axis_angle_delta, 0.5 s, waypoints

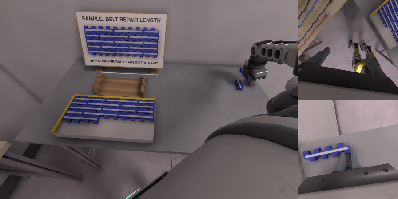R 238 -777 16, -19 -29 -94, -84 55 0, 17. L 270 300 371, 0 0 -100, 0 -100 0, 110. Base. Head -32 51. Camera 105 -40 483, 54 -33 -78, -53 -85 0

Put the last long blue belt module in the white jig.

right position: 1.4 2.1 5.0; rotation: -0.01 0.02 1.00 5.3; gripper: 0.0
base: 0.0 0.0 0.0
head: 0.1 0.0
